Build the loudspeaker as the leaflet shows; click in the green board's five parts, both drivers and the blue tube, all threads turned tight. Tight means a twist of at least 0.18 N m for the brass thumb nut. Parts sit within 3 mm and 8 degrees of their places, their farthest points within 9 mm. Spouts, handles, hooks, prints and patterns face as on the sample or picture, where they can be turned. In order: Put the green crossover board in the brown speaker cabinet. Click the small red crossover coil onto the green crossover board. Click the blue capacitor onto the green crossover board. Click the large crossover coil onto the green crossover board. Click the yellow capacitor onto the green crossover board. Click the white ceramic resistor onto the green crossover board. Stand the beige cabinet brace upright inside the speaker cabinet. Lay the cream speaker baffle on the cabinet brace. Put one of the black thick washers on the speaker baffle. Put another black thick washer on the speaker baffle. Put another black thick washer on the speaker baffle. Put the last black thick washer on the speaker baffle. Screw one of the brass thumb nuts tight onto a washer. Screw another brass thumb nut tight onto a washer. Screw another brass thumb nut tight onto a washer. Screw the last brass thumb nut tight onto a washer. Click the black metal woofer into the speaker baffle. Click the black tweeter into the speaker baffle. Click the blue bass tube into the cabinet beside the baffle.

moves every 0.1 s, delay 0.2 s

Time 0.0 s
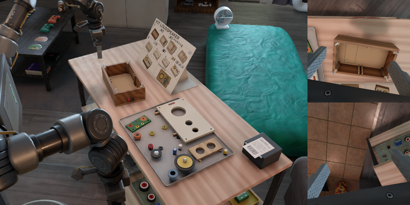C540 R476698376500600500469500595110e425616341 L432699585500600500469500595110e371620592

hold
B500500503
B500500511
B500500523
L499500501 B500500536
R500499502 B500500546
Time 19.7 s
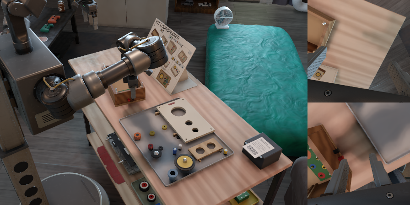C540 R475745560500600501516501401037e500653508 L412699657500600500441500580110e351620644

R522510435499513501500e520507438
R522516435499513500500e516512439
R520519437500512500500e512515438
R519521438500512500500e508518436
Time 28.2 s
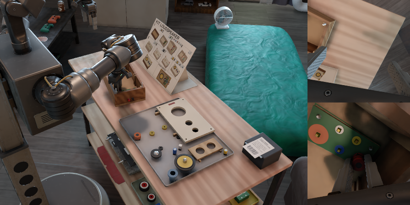C540 R453765591500600501461501408021e475668540 L411699656500600500441500580110e351620644

R500500499500500500507
hold
hold
R500498500
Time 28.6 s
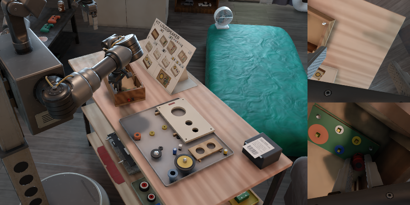C540 R453765591500600500461500408025e475668540 L412699657500600500441500580110e351620644

R500489500
R501476499
R505461493
R511453484500499500503
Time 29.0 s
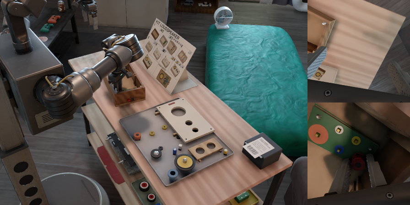C540 R453763591500600500461500408028e475667540 L412699657500600500441500580110e351620644

R521463468500497500500e526468469
R531481452499495500500e536479459
R538495443499494500500e542488450
R540500441500495501500e540493447
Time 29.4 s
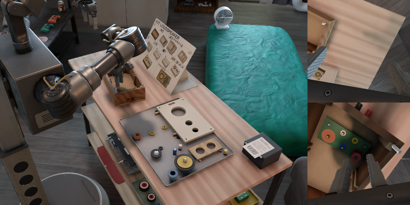C540 R457748585500600501463501407031e481656533 L411699657500600500441500580110e351620644

R540501441500495500500
R538500441499495500500
R538500441499494500500
R539501442499495500500
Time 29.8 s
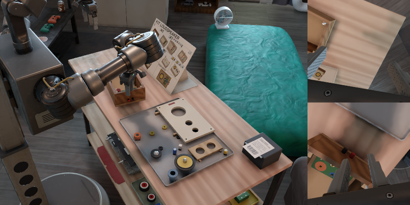C540 R473747563500600501469501405031e497652513 L412699657500600500441500580110e351620644

R539502442500495500500e520498438
R538503442500495500500e516499436
R538506442500494500500e512503437
R538510442499494500500e509508438
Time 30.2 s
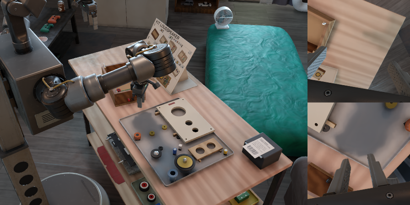C540 R488747541500600500476500403031e508651489 L412699657500600500441500580110e351620644

R538512443499495500500e505509441
R538514442500495500500e501511441
R538514443500495500500e498512442
R537514443500495500500e495513446
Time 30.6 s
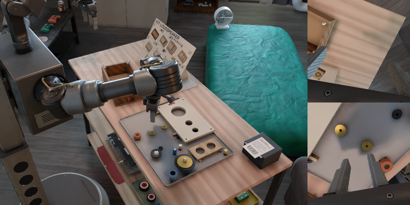C540 R501750521500600500483500401031e512654465 L412699657500600500441500580110e351620644

R536514446499495499500e493515450
R533515450499495499500e493520458
R524516463
R514516478500498500500
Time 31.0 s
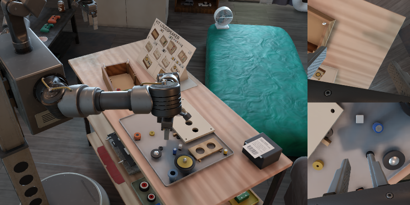C540 R519756497499600500491500400031e511659443 L412699657500600500441500580110e351620644

R506512491
hold
hold
hold
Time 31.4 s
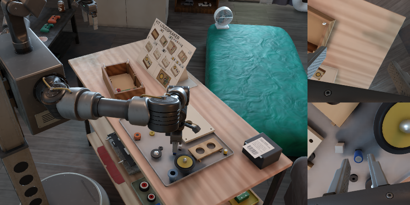C540 R526762486499600500494500400031e510665435 L412699657500600500441500580110e351620644

hold
hold
hold
R499500501
hold
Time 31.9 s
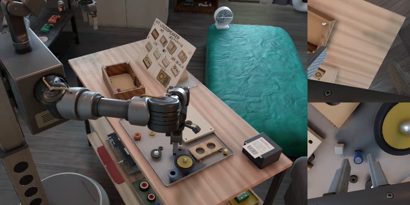C540 R526762486500600500494500400031e510665435 L412699657500600500441500580110e351620644

R499500501
hold
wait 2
R500505500500499500500
R501510500500497500500
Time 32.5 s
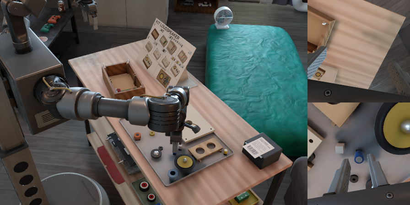C540 R525762487500600500494500400031e510665435 L412699657500600500441500580110e351620644

R501513499
R501512499
R500508500
hold
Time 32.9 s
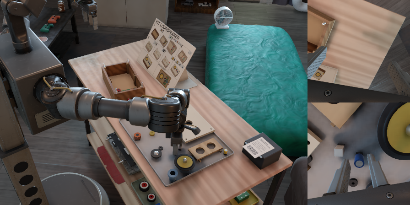C540 R526765487500600500497500400031e510666436 L412699657500600500441500580110e351620644

R499500500
R499500499500500500469
hold
R500500500
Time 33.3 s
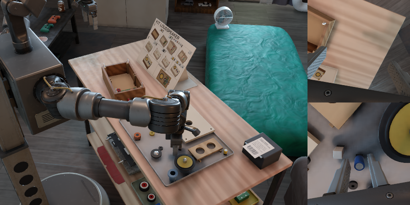C540 R526767487500600500497500400031e511667436 L412699657500600500441500580110e351620644

hold
R500499500
R500492500
R500485500
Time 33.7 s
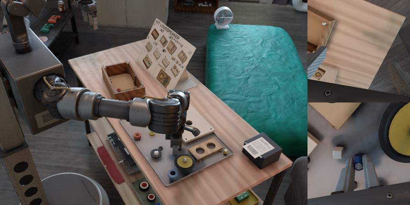C540 R526767487500600500497500400015e510667436 L412699657500600500441500580110e351620644

R500482500
R500483500
R500490500
hold
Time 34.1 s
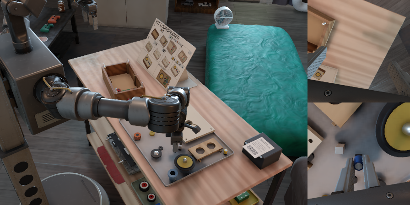C540 R526762486500600500497500400015e510665435 L412699657500600500441500580110e351620644

hold
R500500500
hold
R497498505500499500500
R492495514500497500500
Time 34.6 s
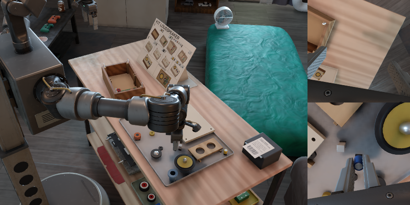C540 R526760487500600500497500400015e510664434 L412699657500600500441500580110e351620644

R484490529500495500500
R476485543500493500500
R470482553500491500500
R467481557500490500500
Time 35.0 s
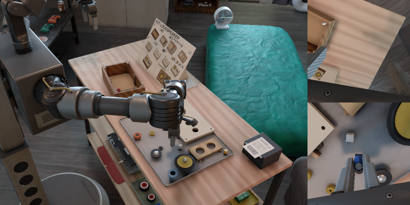C540 R522757494500600500501500400015e511663438 L412699656500600500441500580110e351620644

R467480559500489500500
R467480559500489500500e500481559
R467481559500490500500
R466484559500490500500
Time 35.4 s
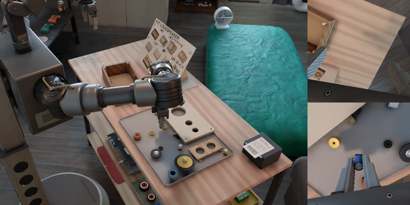C540 R510751513500600500513500401015e513658457 L412699657500600500441500580110e351620644

R466487560501489501500
R466491560501489501500
R466495560500489500500e482495563
R466498561500489500500e477496564
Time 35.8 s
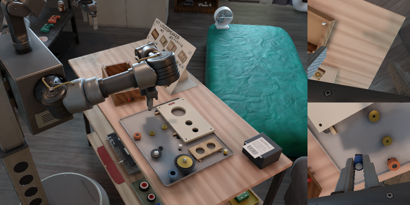C540 R495744538500600500529500404015e510653481 L412699657500600500441500580110e351620644

R465499562500489500500
R465499561501490500500
R465499561501489500500
R466500561501489500500
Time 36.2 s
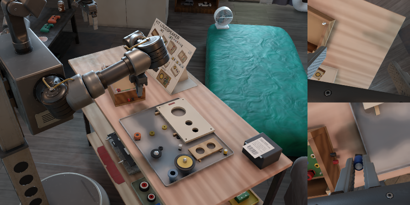C540 R481743562500600499543499410015e501651506 L412699657500600500441500580110e351620644

R467504559501490500500
R468510556501490500500
R474515544500492500500
R485519527500495499500
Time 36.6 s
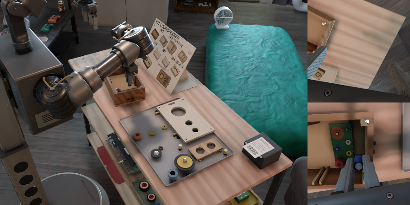C540 R467744585499600500555500417015e486653527 L412699657500600500441500580110e351620644

R494517512
hold
hold
hold
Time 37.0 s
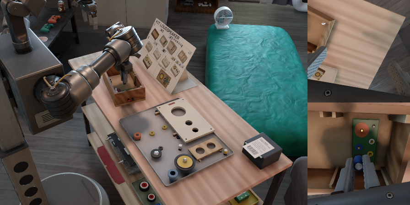C540 R461751595500600499560499420015e474659539 L411699657500600500441500580110e351620644

hold
R500508501
R500517500e499507502
R500524500e499512503
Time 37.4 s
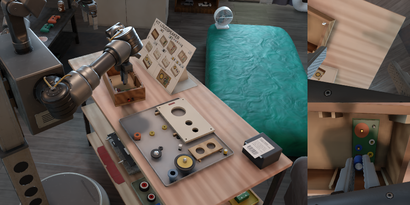C540 R461751595500600500560500420015e474660539 L412699657500600500441500580110e351620644

R501523499e502514501
R500518500
R500512500
R500508500
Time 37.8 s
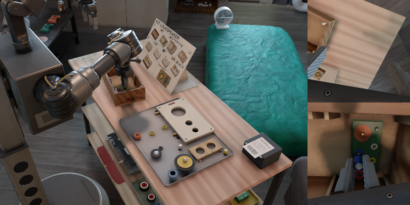C540 R461759595500600500560500420015e474664540 L412699657500600500441500580110e351620644

R500507500
hold
hold
hold
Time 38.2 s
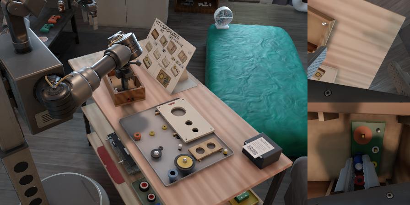C540 R461763595500600500560499420015e474667541 L412699657500600500441500580110e351620644

R500501499
R500502499
R500506499
R500511499
R500515499
R500519499
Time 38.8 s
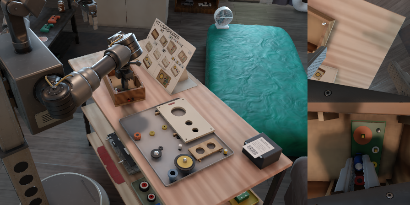C540 R461763595500600500560500420015e474667541 L411699657500600500441500580110e351620644

R500520499
hold
hold
R500514499
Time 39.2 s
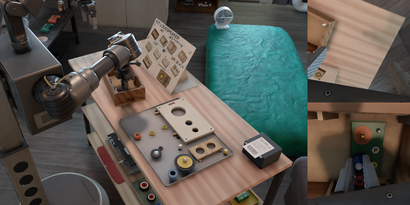C540 R461763595501600500560500420015e474668541 L411699656500600500441500580110e351620644

R500509499
R500505499
R500501499500500501510
R500501499500500500508
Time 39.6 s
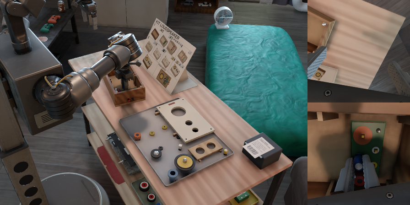C540 R461763595500600500560500420015e474668541 L411699656500600500441500580110e351620644

hold
R499500500
R500497500
R500488499
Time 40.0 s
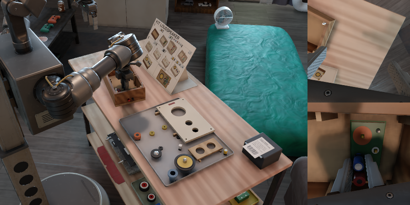C540 R461763595500600500560500420023e474668540 L412699657500600500441500580110e351620644

R501476496
R503462486
R506455473500500500523
R511463455e533466461
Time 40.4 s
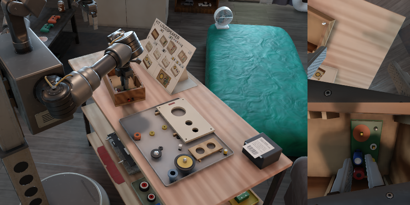C540 R461757594500600500560500420023e475665540 L412699657500600500441500580110e351620644

R514478441500501501500
R516491431500502501500
R516498430
R516503430499501500500
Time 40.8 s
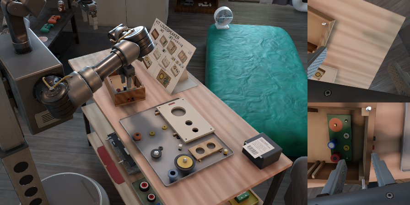C540 R466745576500600500559500420046e486653527 L411699657500600500441500580110e351620644

R515507430499501500500
R515512431499502500500e527504445
R515516431
R515520433
